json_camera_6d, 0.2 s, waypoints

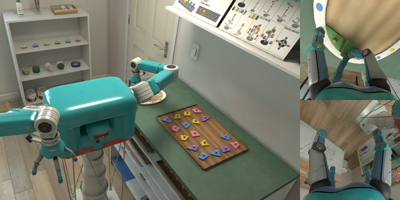R -346 239 959, -9 82 57, 87 -22 44, 126, tips 0 -73 123, 72 0 123, 0 72 123, -72 0 123. L -113 -76 1909, -9 81 58, 100 6 8, 6, tips 0 10 122, 77 0 122, 0 -9 122, -75 0 122. Base. Camera 1094, 9 -82 -57
{"right": {"position": [-0.346, 0.239, 0.959], "rotation": [-0.487, -0.534, 0.691, 0.869, -0.218, 0.444], "gripper": 0.126, "thumb": [0.000, -0.073, 0.123], "index": [0.072, 0.000, 0.123], "middle": [0.000, 0.072, 0.123], "ring": [-0.072, 0.000, 0.123]}, "left": {"position": [-0.113, -0.076, 1.909], "rotation": [-0.033, -0.581, 0.813, 0.995, 0.056, 0.081], "gripper": 0.006, "thumb": [0.000, 0.010, 0.122], "index": [0.077, 0.000, 0.122], "middle": [0.000, -0.009, 0.122], "ring": [-0.075, 0.000, 0.122]}, "base": [0.000, 0.000, 0.000]}

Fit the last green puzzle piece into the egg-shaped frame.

{"right": {"position": [-0.346, 0.240, 0.958], "rotation": [-0.487, -0.535, 0.690, 0.869, -0.218, 0.444], "gripper": 0.126, "thumb": [0.000, -0.073, 0.123], "index": [0.072, 0.000, 0.123], "middle": [0.000, 0.072, 0.123], "ring": [-0.072, 0.000, 0.123]}, "left": {"position": [-0.116, -0.071, 1.914], "rotation": [-0.035, -0.585, 0.810, 0.995, 0.056, 0.084], "gripper": 0.000, "thumb": [0.000, -0.001, 0.116], "index": [0.076, 0.000, 0.122], "middle": [0.000, 0.007, 0.113], "ring": [-0.075, 0.000, 0.122]}, "base": [0.000, 0.000, 0.000]}
